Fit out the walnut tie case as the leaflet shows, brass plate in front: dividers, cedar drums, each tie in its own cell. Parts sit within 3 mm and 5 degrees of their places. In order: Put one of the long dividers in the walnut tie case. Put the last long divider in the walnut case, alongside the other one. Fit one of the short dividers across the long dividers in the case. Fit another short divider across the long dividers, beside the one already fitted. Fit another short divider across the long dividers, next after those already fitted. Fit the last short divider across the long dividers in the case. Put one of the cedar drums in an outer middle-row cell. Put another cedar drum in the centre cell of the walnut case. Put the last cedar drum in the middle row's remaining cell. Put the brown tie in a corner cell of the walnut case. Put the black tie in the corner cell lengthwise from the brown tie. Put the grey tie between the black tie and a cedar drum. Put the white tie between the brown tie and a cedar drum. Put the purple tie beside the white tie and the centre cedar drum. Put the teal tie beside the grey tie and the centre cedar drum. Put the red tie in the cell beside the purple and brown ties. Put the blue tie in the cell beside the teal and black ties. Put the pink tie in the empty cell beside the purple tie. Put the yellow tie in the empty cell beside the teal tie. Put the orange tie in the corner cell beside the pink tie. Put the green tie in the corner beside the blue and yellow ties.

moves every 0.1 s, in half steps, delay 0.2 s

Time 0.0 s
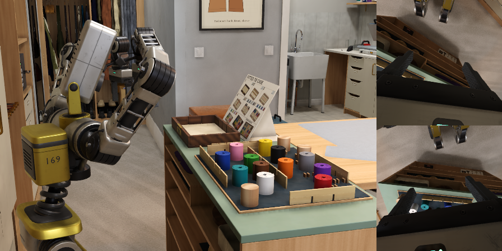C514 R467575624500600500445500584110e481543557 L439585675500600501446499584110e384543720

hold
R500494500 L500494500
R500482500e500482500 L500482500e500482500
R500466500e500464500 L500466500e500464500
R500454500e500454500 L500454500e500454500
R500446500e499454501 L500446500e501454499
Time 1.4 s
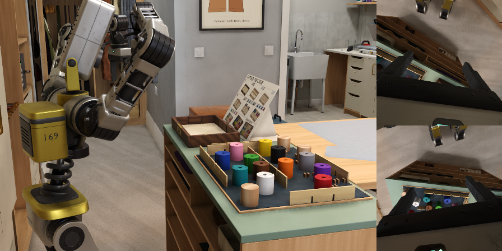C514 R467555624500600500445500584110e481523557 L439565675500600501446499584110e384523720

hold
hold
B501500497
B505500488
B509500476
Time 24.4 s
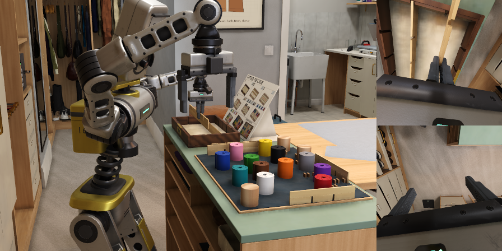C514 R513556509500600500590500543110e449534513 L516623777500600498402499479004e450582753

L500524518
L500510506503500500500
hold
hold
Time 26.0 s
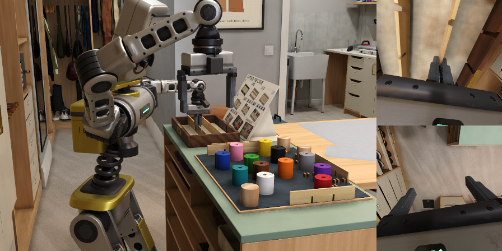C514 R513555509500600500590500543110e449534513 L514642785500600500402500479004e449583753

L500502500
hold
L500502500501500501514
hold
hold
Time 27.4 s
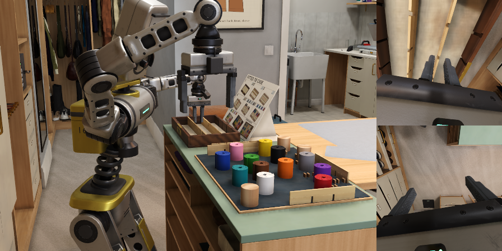C514 R513555509500600500590500543110e449534513 L515626782500600501404500472022e448582753

L509502433499460501500
L509500433499460499500
L507500432500460500500
L510500431499462501500
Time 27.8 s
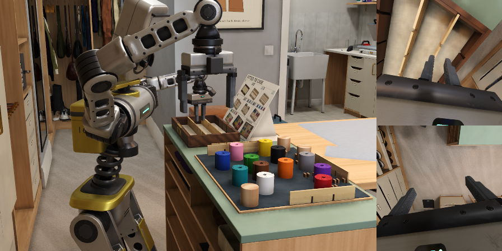C514 R513555509500600500590500543110e449533513 L516625768500600501415500447022e446583753

L510502431497462500500
L509500433499460499500e510506501
L507500432500460500500
L509500433500460500500
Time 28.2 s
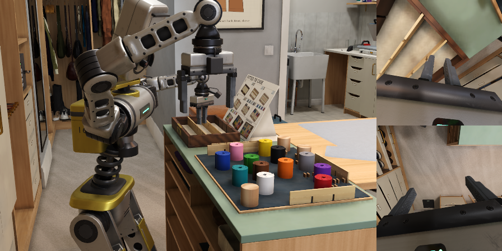C514 R513555509500600500590500543110e449534513 L518625754500600500434500425022e447583753

L509500433499460501500
L509500433497460500500
L509500433499460499500
L509500433500460500500
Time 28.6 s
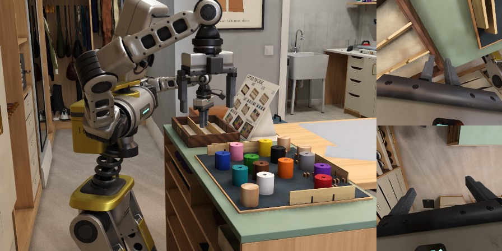C514 R513555509500600500590500543110e449534513 L520625739500600500458500409022e451583753

L509500433500462500500
L509500433500462500500
L509500433499460501500
L509500433499460501500
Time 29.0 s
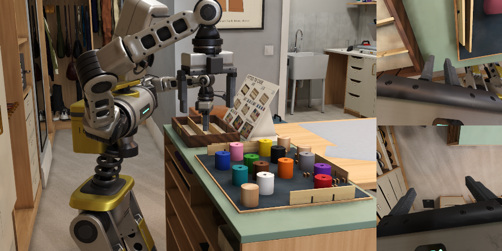C514 R513555509500600500590500543110e449534513 L522625725500600501486501401022e457581754

L509500436500462500500
L507502447500470500500
L503506463500478500500
L502504480499488499500
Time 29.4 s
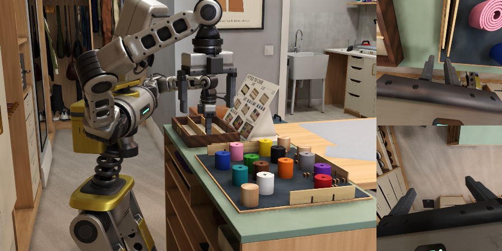C514 R513555509500600500590500543110e449534513 L523625711500600501514501401022e467580754

hold
hold
hold
L501522501
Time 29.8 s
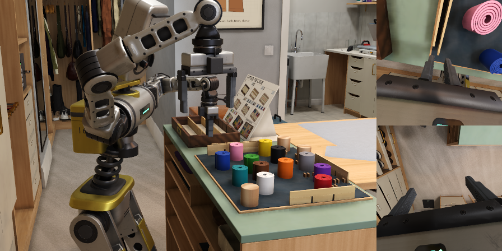C514 R513555509500600500590500543110e449534513 L524626707500600500521500402022e469580754

L500544503
L500562503
L500566503
L500556503
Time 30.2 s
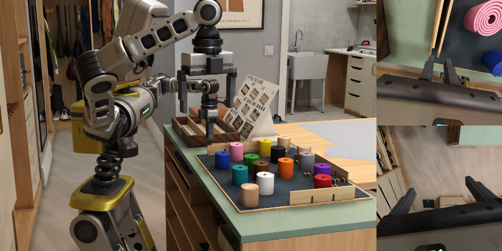C514 R513555509500600500590500543110e449534513 L524632707500600500521500402022e468580754

L499540501
L500520500
L500506500
hold
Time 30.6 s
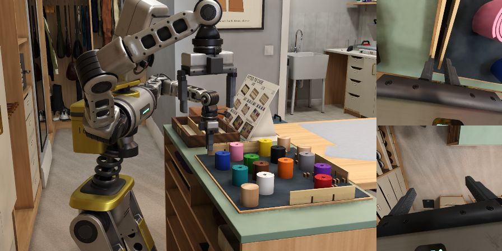C514 R513555509500600500590500543110e449534513 L524643708500600500521500402022e468580754

L500500500500500500478
hold
hold
hold
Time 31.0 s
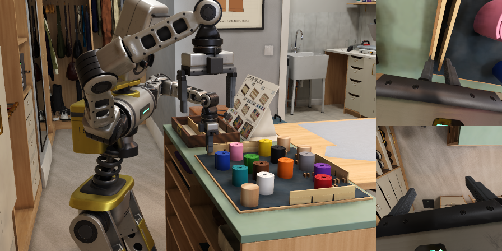C514 R513555509500600500590500543110e449534513 L524643708500600500521500402004e468580754

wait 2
L498496493
L495494485
L495498482
L495504485
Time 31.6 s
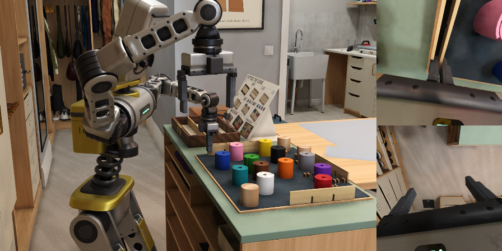C514 R513555509500600500590500543110e449534513 L524643707500600500521500402004e469580754

L497504492
L498502496500500500512
hold
hold
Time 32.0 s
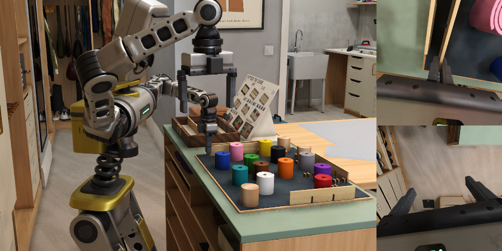C514 R513555509500600500590500543110e449534513 L523643704500600500521500402004e470580754

hold
L503500503
L522500506
L543500509
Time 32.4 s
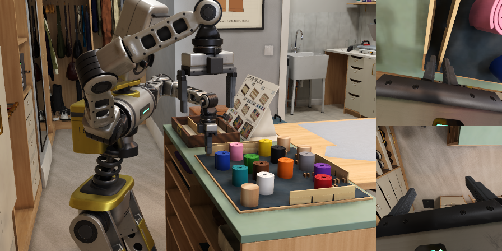C514 R513555509500600500590500543110e449534513 L523643704500600500521500402016e470580754

L560500513
L569500516
L572500515
L569500516
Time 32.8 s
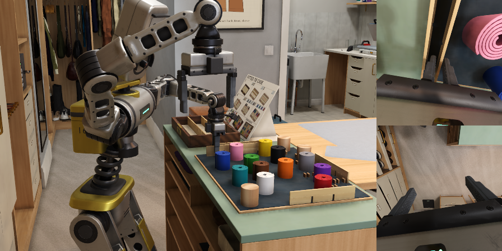C514 R513555509500600500590500543110e449534513 L535643707500600500521500402016e478581752

L560500513e540498488
Re499496499 L547500510e532494488
L527500505
hold
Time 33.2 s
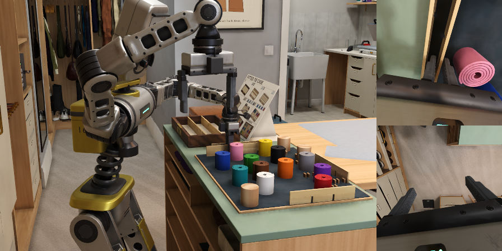C514 R513555509500600500590500543110e448533513 L547643709500600500521500402016e487581749

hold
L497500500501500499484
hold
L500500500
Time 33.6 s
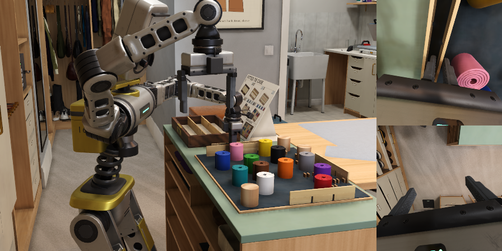C514 R513555509500600500590500543110e448533513 L548643710500600500521500402004e488581749

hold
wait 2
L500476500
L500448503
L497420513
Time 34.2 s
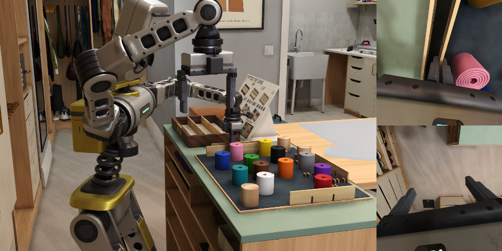C514 R513555509500600500590500543110e448533513 L548642710500600500521500402004e488581749

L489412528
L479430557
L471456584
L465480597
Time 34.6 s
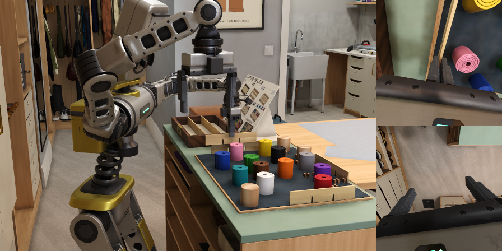C514 R513556508500600500590500543110e448533513 L546625716501600500521500402004e483579751

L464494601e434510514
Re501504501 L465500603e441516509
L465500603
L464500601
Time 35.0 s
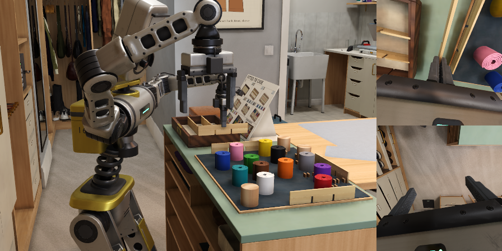C514 R513556509500600500590500543110e449534513 L539623738501600500521500402004e469581754

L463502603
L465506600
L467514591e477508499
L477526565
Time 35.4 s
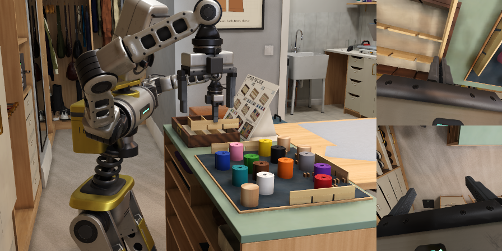C514 R513555509500600500590500543110e449534513 L531623759500600500521500402004e460582754

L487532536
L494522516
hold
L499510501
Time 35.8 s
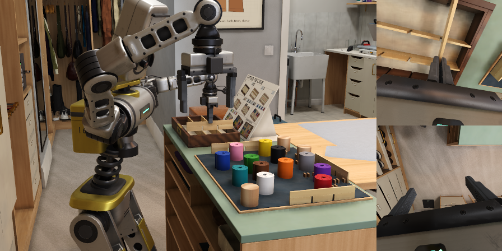C514 R512556508500600500590500543110e449534513 L528627769501600500521500402004e457583754

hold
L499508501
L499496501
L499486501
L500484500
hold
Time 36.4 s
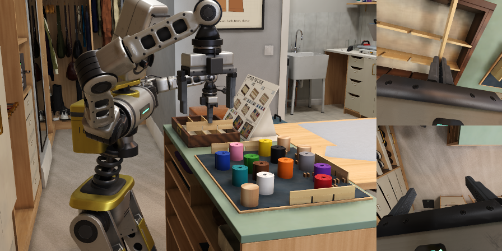C514 R513556509500600500590500543110e449534513 L527627769500600500521500402004e457583754

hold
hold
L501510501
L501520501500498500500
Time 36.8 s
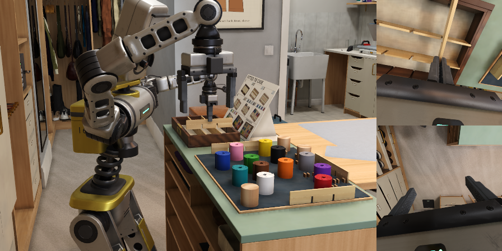C514 R513555509500600500590500543110e449534513 L527625769500600500521500402004e457583754

L500526503
L499530501
L500538500
L500542500
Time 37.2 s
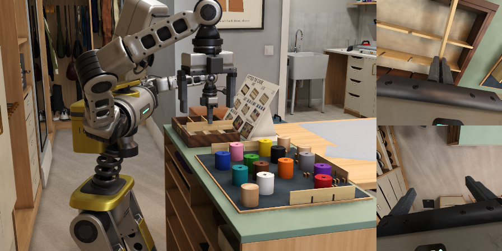C514 R513555509500600500590500543110e449534513 L528629769500600500522500402004e457583754

L500536500
L500526500
L500514500
hold
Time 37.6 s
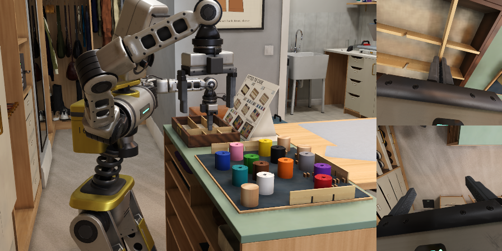C514 R513555509500600500590500543110e449534513 L528637769500600500522500402004e457582754

hold
L500502500500500500514
hold
hold
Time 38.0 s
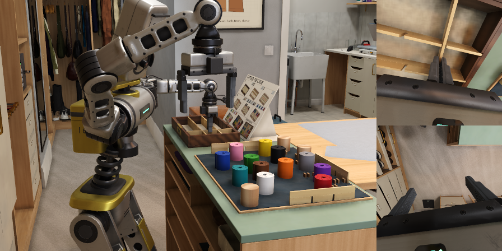C514 R513555508500600500590500543110e449534513 L528638769500600500522500402004e456582754

hold
L500496500
L501476496
L505454488500500500510
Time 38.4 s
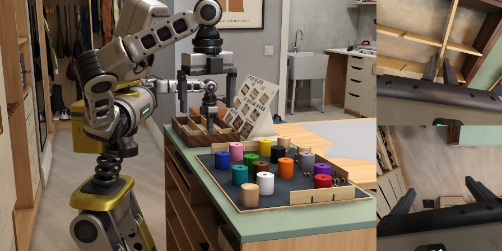C514 R513555509500600500590500543110e449534513 L527638769500600500522500402018e456582754

L518442468e514506499
L531442444
L539460425
L544484414499500501500
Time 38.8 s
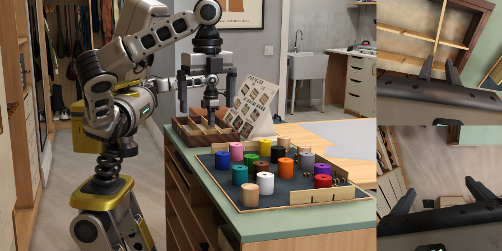C514 R513555509500600500590500543110e449533513 L531627763501600501522500402028e459583754

L547498408
L548500406
L548500406
L547500408
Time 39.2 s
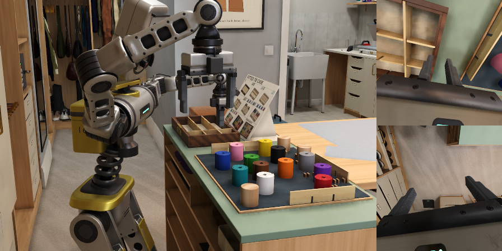C514 R513555509500600500590500543110e449534513 L541625744500600500522500402028e470581754

L547500408500502500500
L544500414
L535504433
L524506455
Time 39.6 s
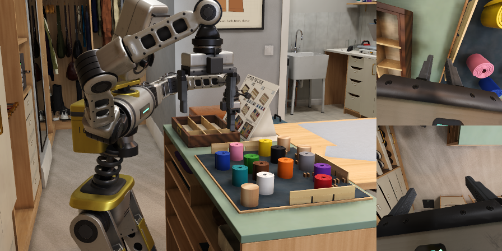C514 R513555509500600500590500543110e449534513 L551625724500600501521501402028e484579751

L513504477
hold
hold
L500500500
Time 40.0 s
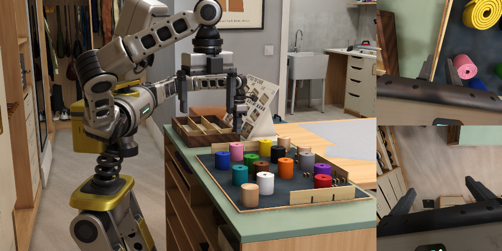C514 R513555509500600500590500543110e449534513 L554626718500600500521500402028e489579749

L499502499
L494520500
L492540503
L495560503
L499568501
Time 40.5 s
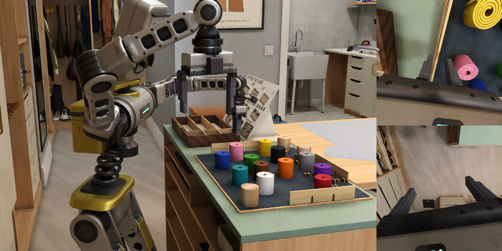C514 R513555509500600500590500543110e449534513 L553630718500600500521500402028e488580749

L499558501
L500540500
L500520500
hold
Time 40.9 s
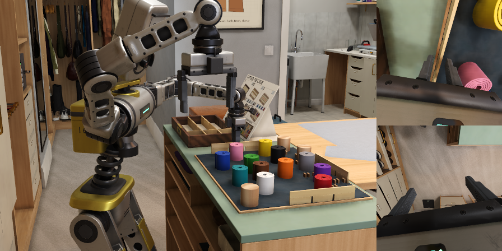C514 R513555509500600500590500543110e449534513 L553642718500600500521500402028e488581749

hold
L500500500500500500472
hold
hold
hold
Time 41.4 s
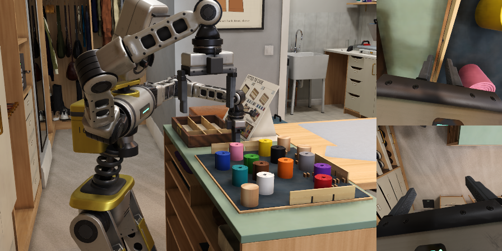C514 R513555509500600500590500543110e449534513 L553643718500600500521500402004e488581749

hold
hold
L499476499
L499446501
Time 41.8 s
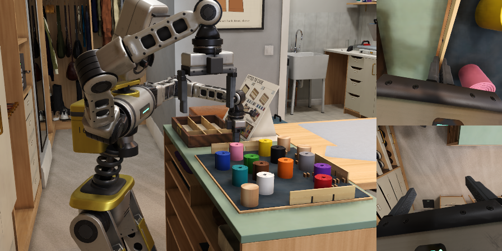C514 R513555509500600500590500543110e449534513 L553643718500600500521500402004e488581749

L494420513
L488412529
L477430557
L465458582500500500500
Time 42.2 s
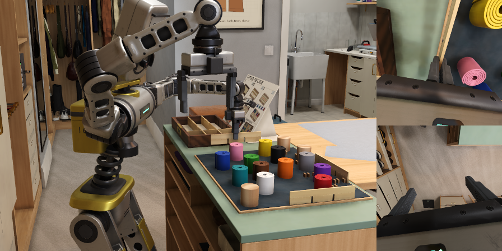C514 R513555508500600500590500543110e449534513 L551628721500600500521500402004e485580750

L461482596
L458494599e440508514
Re500502500 L457500600e444514509
L458500602
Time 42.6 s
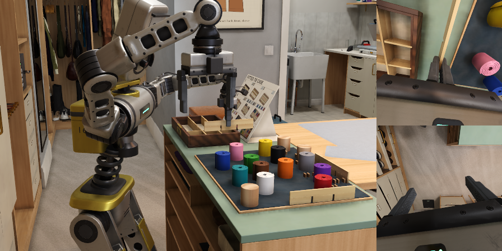C514 R513555509500600500590500543110e449534513 L543623740500600500521500402004e473580753

L460500600
L457500600
L457500600
L458502599
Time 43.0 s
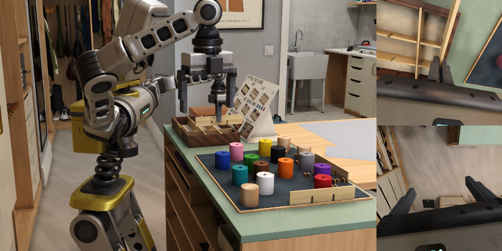C514 R513555509500600500590500543110e449534513 L534622762500600500521500402004e464582754

L459506597
L460512590e493506499
L473524564
L485534535
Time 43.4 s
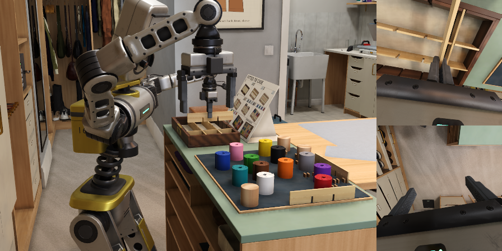C514 R513555509500600500590500543110e449534513 L525624782500600500521500402004e460582754

L494524513
L499508504
hold
hold
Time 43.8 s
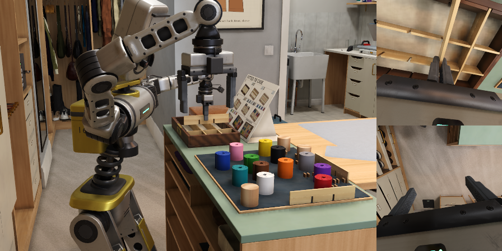C514 R513555509500600500590500543110e449534513 L523628787500600500521500402004e459583754

L496508499
L493514499500498500500
L493518499
L497520500
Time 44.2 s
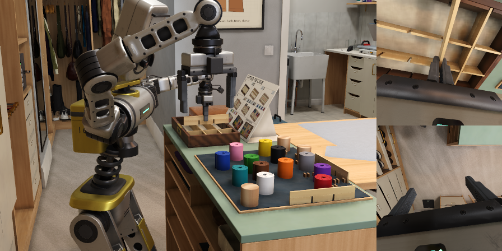C514 R513555509500600500590500543110e449534513 L523630787500600500522500402004e458583754

L500526500
L500532500
L500536500
L500536500
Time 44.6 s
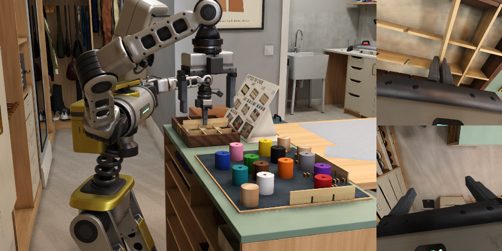C514 R513555509500600500590500543110e449534513 L522636787500600500522500402004e458583754

L500532500
L500524500
L500512500
hold
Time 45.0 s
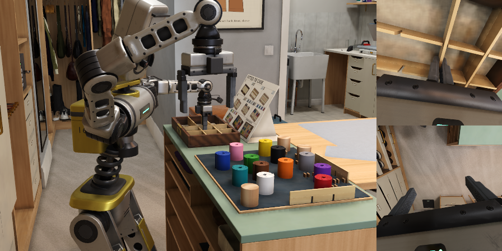C514 R513555509500600500590500543110e449534513 L522642787500600500522500402004e458583754

hold
L500502500500500500514
hold
hold
hold
